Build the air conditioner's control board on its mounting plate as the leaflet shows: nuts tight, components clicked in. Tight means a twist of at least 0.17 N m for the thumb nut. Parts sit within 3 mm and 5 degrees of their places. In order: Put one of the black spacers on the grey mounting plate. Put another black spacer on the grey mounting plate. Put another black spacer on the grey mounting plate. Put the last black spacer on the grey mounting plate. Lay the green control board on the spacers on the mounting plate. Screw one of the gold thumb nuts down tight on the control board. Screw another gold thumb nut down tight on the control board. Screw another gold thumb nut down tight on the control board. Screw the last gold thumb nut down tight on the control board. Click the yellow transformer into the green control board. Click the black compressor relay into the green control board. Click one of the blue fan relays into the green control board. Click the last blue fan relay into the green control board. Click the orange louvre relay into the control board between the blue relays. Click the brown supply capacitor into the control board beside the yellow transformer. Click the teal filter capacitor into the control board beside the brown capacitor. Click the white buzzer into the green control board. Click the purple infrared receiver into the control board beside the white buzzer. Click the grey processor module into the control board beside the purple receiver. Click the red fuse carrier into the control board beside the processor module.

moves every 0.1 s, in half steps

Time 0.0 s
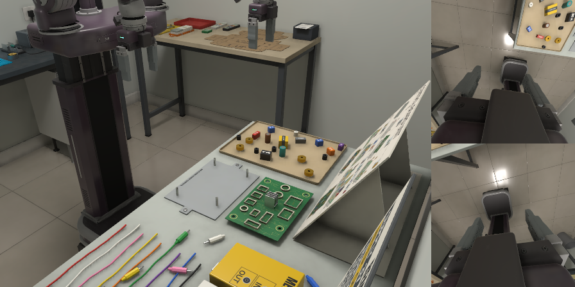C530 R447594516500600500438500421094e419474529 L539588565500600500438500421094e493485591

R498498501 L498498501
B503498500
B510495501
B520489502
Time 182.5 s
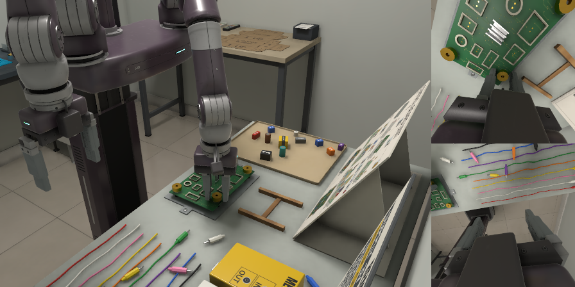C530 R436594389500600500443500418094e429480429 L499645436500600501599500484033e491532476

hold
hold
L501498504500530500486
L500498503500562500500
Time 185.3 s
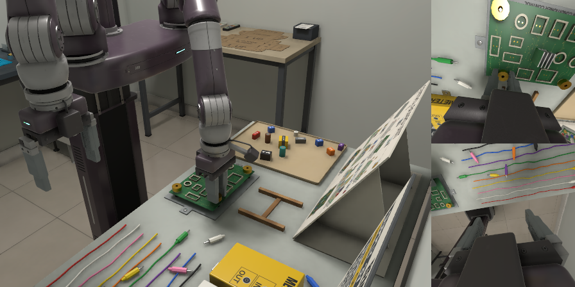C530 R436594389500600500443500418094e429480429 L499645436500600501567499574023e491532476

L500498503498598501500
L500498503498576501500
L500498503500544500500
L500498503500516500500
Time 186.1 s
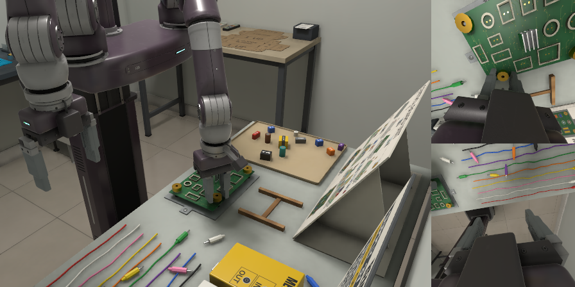C530 R436594389500600500443500418094e429480429 L499645436500600500589500545033e491532477

L500498503500430500500
L500498503500408500500
L498500501500392500500
L498500501500386500500
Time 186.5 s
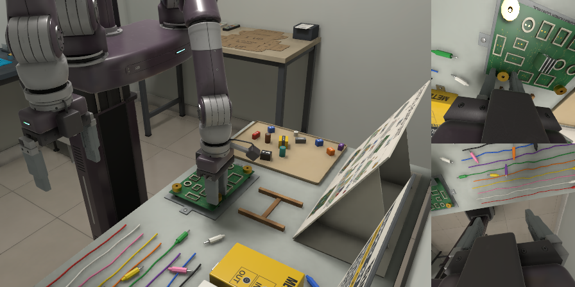C530 R436594389500600500443500418094e429480429 L499646436500600500539500592033e491532477

L500498503500384500500
L500496503500382500500
L500498503500382500500
L500500503500384500500
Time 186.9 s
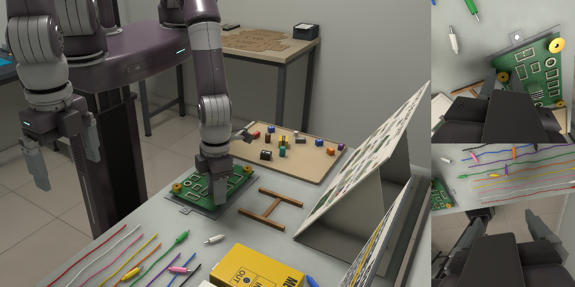C530 R436594389500600500443500418094e429480429 L499645436500600500465500594033e491532477

L500498503500384500500
L500498503500384500500
L498498501500384500500
L500498503500382500500
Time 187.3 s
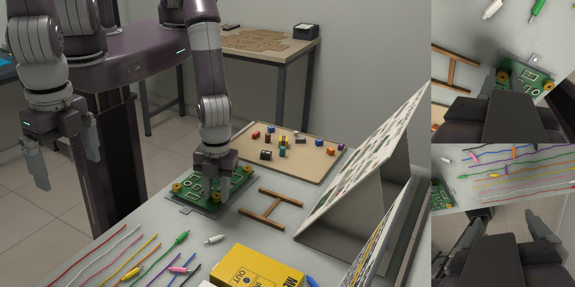C530 R436594389500600500443500418094e429480429 L499646436500600500403500524033e491532477

L501498502500382500500
L501498502498384501500
L500498503498384501500
L500498503500384500500
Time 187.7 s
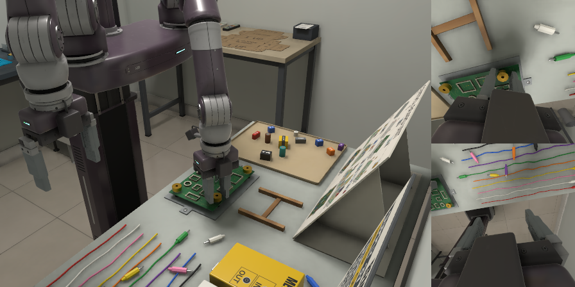C530 R436594389500600500443500418094e429480429 L499646436500600500419500442033e491532477

L500500503500384500500
L500500503500384500500
L500498503500384500500
L500498503500386500500
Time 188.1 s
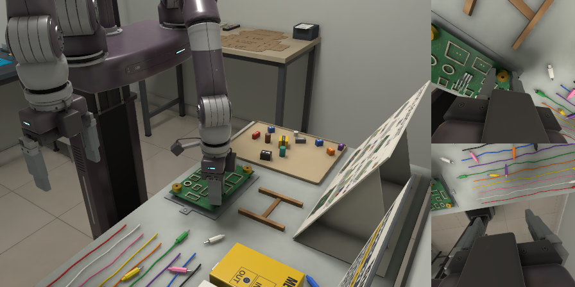C530 R436594389500600500443500418094e429480429 L499646436500600500480501402033e491532476

L500498503498402501500
L500498503498424501500
L498498501500458500500
L498498501500484500500
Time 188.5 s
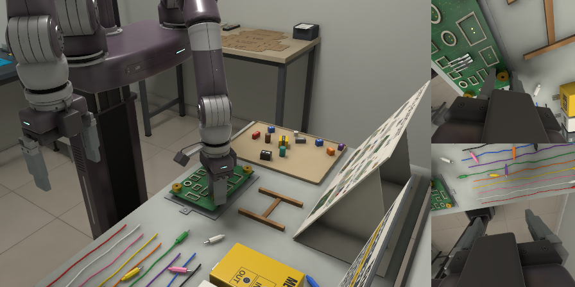C530 R436594389500600500443500418094e429480429 L499646436500600500536500407033e491532477

hold
hold
L500498503500528500482
L500498503500556500500
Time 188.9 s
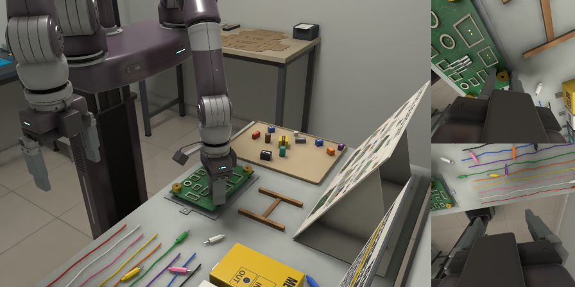C530 R436594389500600500443500418094e429480429 L499646436500600501524501403023e491532476

L501498502499580498500
L501498502499596498500
L501498502500604500500
L501498502500606500500
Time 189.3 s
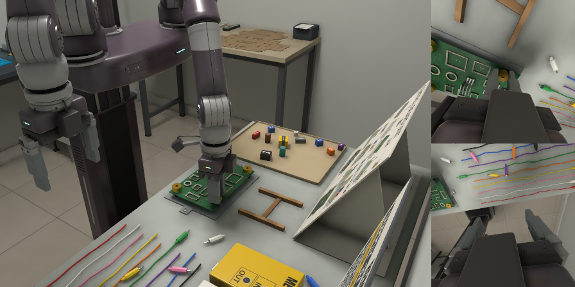C530 R436594389500600500443500418094e429480429 L499646436500600500464500407022e491532477

L500498500500608500500
L500498500499606498500
L500498500499606498500
L500498500500606500500
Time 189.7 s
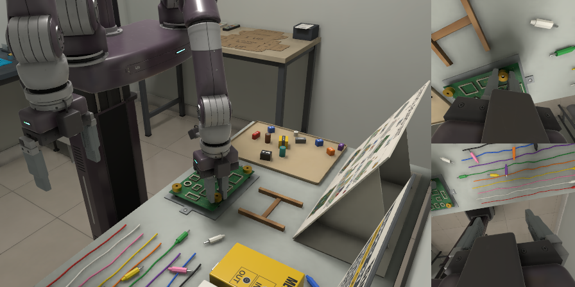C530 R436594389500600500443500418094e429480429 L499646436500600500405500469022e491532477

L500498500500604500500
L500498500498604501500
L500498500497606500500
L500498500499604498500
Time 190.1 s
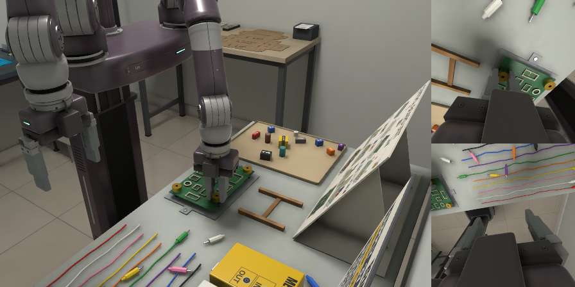C530 R436594389500600500443500418094e429480429 L499646436500600500407500536022e491532477

L498498501499588498500
L498498501500570500500
L498498501500552500500
L498498501500538500500
